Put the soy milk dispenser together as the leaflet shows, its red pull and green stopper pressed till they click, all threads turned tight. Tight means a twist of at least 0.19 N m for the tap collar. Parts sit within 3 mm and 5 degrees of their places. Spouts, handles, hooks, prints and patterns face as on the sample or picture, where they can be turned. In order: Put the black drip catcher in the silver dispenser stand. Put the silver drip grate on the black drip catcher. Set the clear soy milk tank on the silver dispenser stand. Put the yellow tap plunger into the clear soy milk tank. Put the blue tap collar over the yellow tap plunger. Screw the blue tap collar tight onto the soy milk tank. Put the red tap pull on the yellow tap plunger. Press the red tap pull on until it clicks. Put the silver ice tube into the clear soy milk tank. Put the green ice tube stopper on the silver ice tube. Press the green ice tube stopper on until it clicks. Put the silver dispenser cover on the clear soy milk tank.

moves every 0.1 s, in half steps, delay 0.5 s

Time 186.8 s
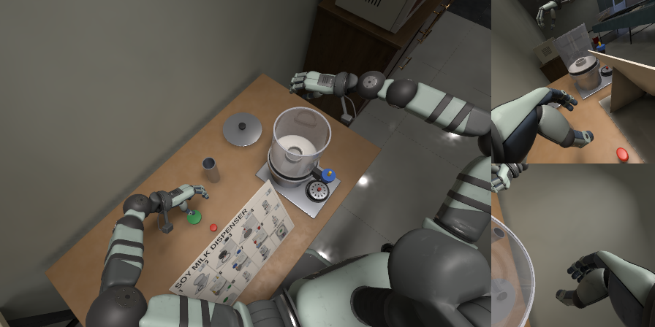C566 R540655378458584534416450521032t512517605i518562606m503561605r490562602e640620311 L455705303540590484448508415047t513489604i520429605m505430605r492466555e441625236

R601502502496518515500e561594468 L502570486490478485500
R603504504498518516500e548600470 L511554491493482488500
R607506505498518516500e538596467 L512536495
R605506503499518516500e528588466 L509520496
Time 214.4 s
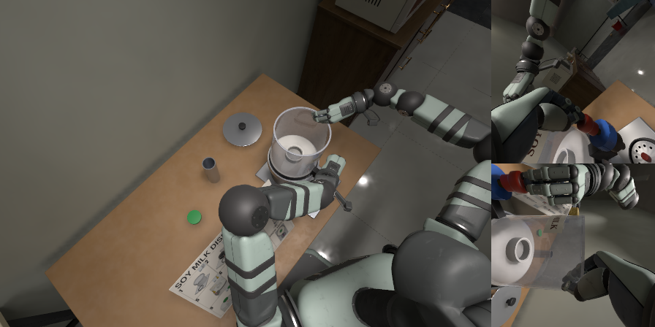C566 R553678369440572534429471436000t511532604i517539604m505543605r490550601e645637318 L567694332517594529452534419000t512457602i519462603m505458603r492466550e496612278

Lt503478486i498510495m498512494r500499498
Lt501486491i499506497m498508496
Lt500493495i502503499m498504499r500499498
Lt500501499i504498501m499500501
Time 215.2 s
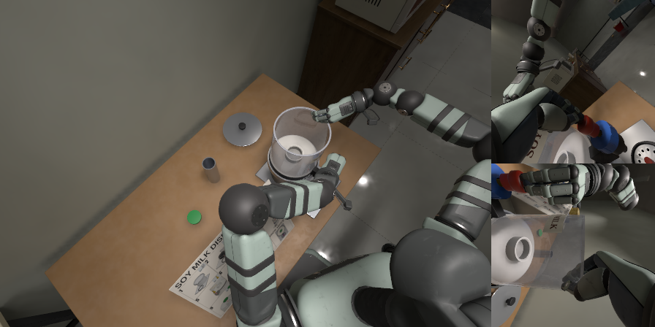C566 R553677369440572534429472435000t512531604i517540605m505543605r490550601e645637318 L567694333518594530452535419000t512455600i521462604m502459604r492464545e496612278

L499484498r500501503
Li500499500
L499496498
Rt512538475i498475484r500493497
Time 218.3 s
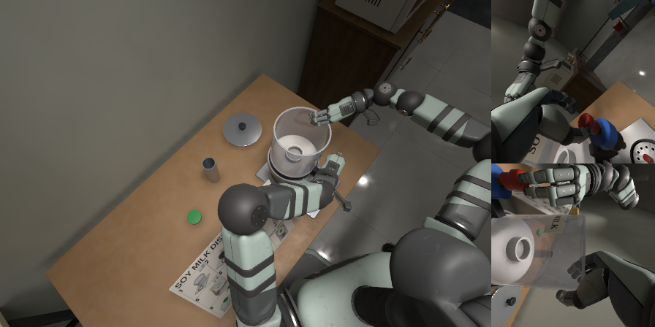C566 R553678370440572534429471435033t512516604i518562605m504561605r490562602e646637318 L567695333518594530452534419033t513484605i520439605m505438605r492466555e496613279

Lt501488497i499505498m500503498r500500499
L502500494t501482496i499507498m500504498r500500497
L505498491t501484496m500505498
Li499508498m500506498
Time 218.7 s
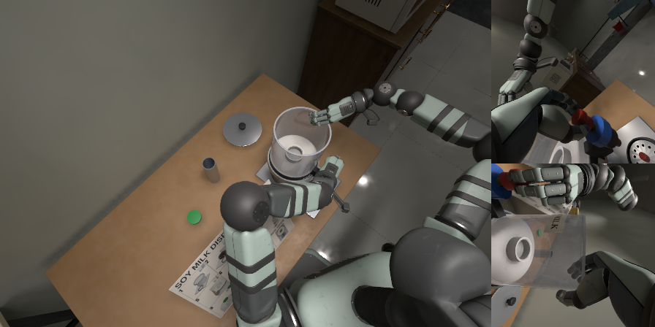C566 R553678369440572534429471435033t512516604i518562605m504561605r490562602e646637318 L567697333518594530452535419025t513481605i520444606m505444605r492466555e496614279

Lr500500498
L502498494t502484496i499509498m500507498r500500498
Lt503481495i499510497m499508497r500500498
Lt503481494i498511497m499509497r500500498
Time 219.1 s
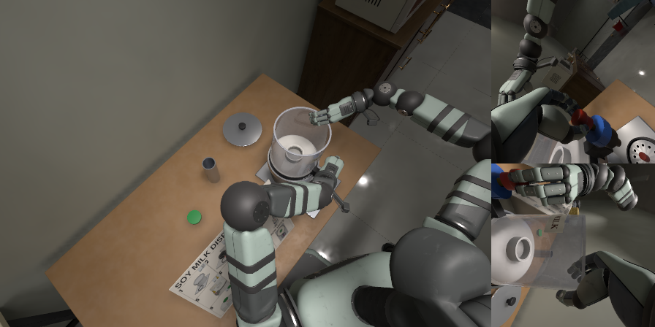C566 R553678370440572534429471435033t512516604i518562605m504561605r490562602e646637318 L567697332518594530452534419023t513479604i520444605m505444605r492466554e497613279

Lr500500498
Lt503481494m500508497r500499498
Lr500499498
hold
L502498494
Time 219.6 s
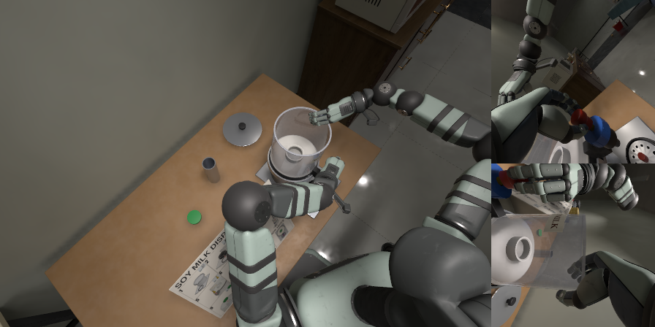C566 R553678370440572534429471435033t512516604i518562605m504561605r490562602e646637318 L568697332518594530452535419022t512479604i520444605m505444605r492466550e497613279

Lr500499499
L502498494
hold
hold
hold
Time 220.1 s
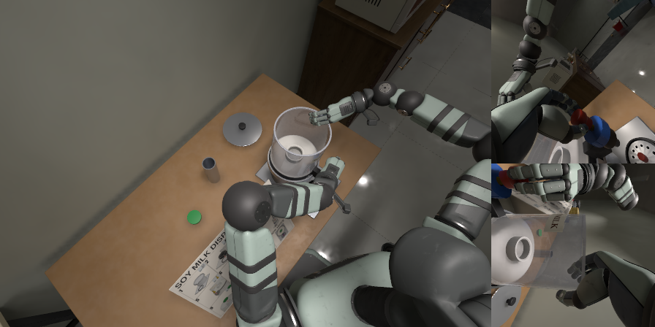C566 R553678370440572534429471435033t512516604i518562605m504561605r490562602e646637318 L568697332518594530452535419022t512479604i519444605m505445605r492465548e498613279

hold
R501456496 Lt502488497i499507498m500505498
R505418497498502499500 Lt500498500i500501500m500501500
R515426498492512500500 Lt500501500i500499500m500499500
R523456500484524499500
R530476504479530500500 Li500499500m500499500
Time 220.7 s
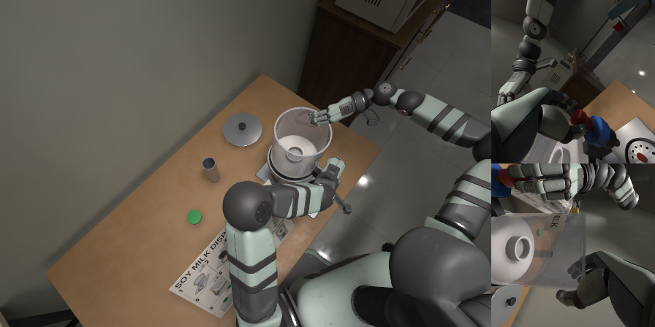C566 R553677370440573534429471436033t512516604i518562605m504561605r490562602e646637318 L568697332518594530452535419022t512479604i519444605m505445605r492464547e498613279

R536484506477532500500 Lt500501500i500499500m500499500
R538486505479530502500 Lt500504500i500496500m500496500
R540486505478530504500 L497492497t501508500i500492500m500491500r500501503
R541490508479532507500 L495458495498498499500t501506500m501493500r500501504
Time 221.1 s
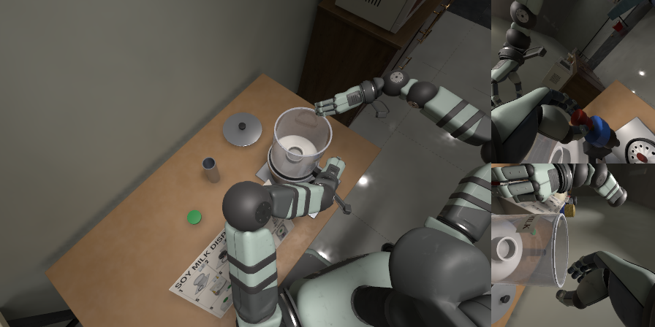C566 R556664370443575535423468444033t512516604i518562605m504561605r490562602e648633314 L568697331518594530452535419026t512481604i520443606m504443605r492464547e498613279

R541490508479532507500 L494420492496494499500t501503500r500500505
R544488506481530509500 L493398494495486496500r500501505
R544488506480530511500 L491394495491480493500r500501504
R546492507482530513500 L470402502488474492500r500501503e476466452
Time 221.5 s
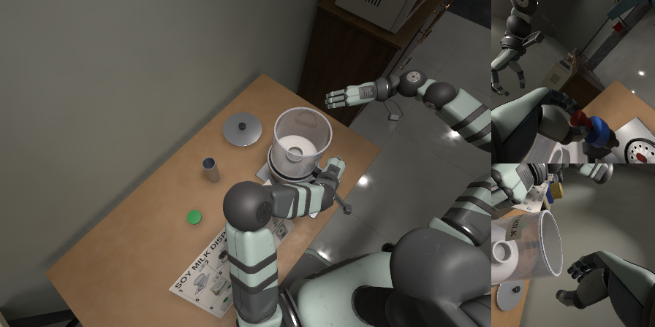C566 R565661372450580534414459470033t512516604i518562605m504561605r490562602e655635309 L568697331518594530452534419034t512485604i520439606m504439605r492464548e497613279

R547492509484530514500 L444414507486472490500
R547494509484530514500 L420434510489470488500
R547492509485530516500 L404450510489470487500
R550492508489530518500 L396468508489472487500
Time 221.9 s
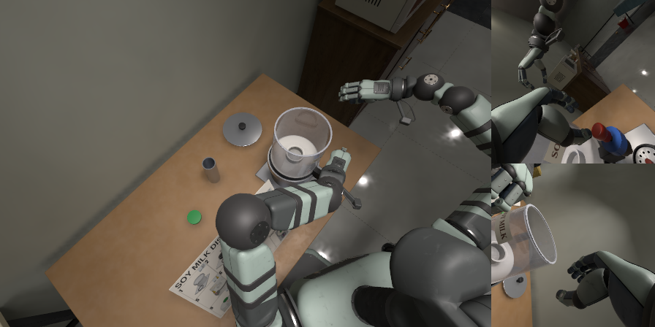C566 R577659375453582533414450502033t512516604i518562605m504561605r490562602e661640304 L566674330518595526463531412041t513488604i520434606m505434605r492466554e496603268

R552492507491532518500 L393482509491474489500
R554492507490532520500 L391492510493474490500
R554494509492530521500 L391498510495476488500
R548494507495526517500 L391504510495476488500
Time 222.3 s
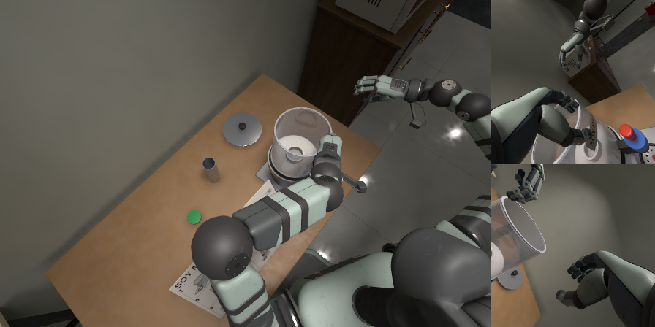C566 R588658378451580535424441527033t512516604i518562605m504561605r490562602e667648298 L548661333522595521487525404041t513488604i520434606m505434605r492466555e484599258

R540494505498522516500e508532479 L391510510495476488500e441530481
R530496502499516512500 L393516509495474488500e444534484
R520498502500512506500 L393524509496474486500
R508494500501506504500 L397532510496474486500
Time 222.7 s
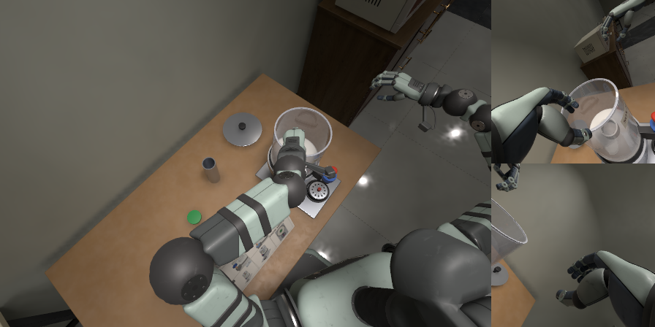C566 R598656380449575541440434545033t512516604i518562605m504561605r490562602e671660293 L527660335526594521505520402041t513488604i520434606m505434605r492466555e470602251

R501496498 L400540509498474487500
L404550508499474487500
L409558507500474485500
L415564507500474485500
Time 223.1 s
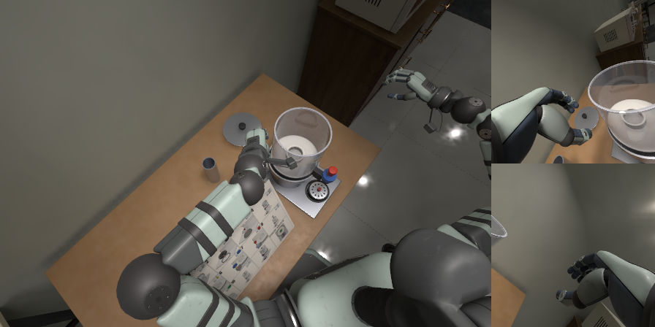C566 R605655382448571547453430553033t512516604i518562605m504561605r490562602e673666289 L504664338531592522525515404041t513488604i520434606m505434605r492466555e457609246

L417568506499474487500
L419570506501474488500
L419572506502474486500
L422574505504474487500
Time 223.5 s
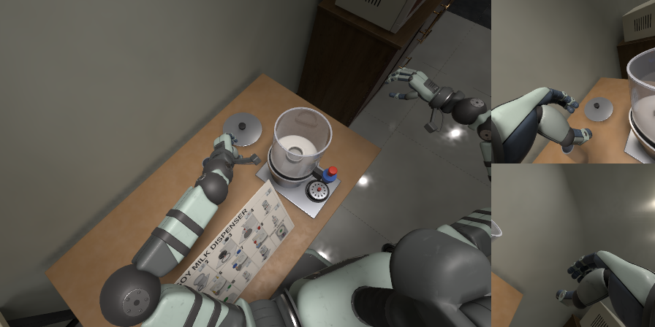C566 R605655382447570547454429553033t512516604i518562605m504561605r490562602e673666289 L483675340536589527545509411041t513488604i520434606m505434605r492466555e448618243

L427574506504476487500
L452568509503478488500e485546515
L480560511503482490500
L498542508504490495500
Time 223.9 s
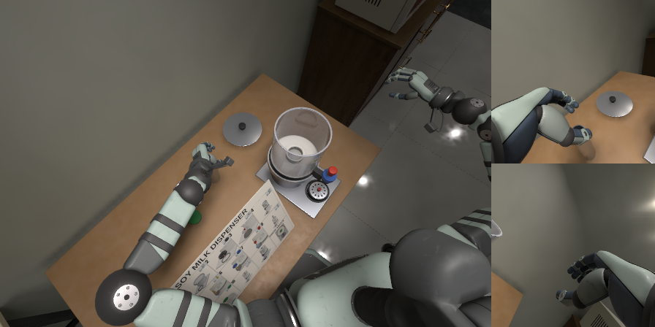C566 R606655382447570547454429553033t512516604i518562605m504561605r490562602e673666289 L465690342538586535562504422041t513488604i520434606m505434605r492466555e441628243

L505522504
L504508499
L501502498500500500500
hold
